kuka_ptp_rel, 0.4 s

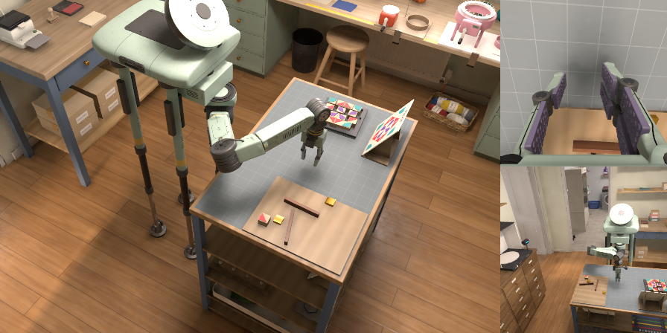R joints 58 105 -70 114 -68 101 -34, 636 16 79, 1 0 -100, 100 9 1, 44. Torso joints 581. Base. Camera 1055 -1203 1455, -32 57 -75, 86 51 2

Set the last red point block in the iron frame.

PTP_REL {A1 14.55, A2 0.02, A3 -0.05, A4 -0.74, A5 -0.16, A6 0.20, A7 -15.26}
SET_torso({t1 -1.2})
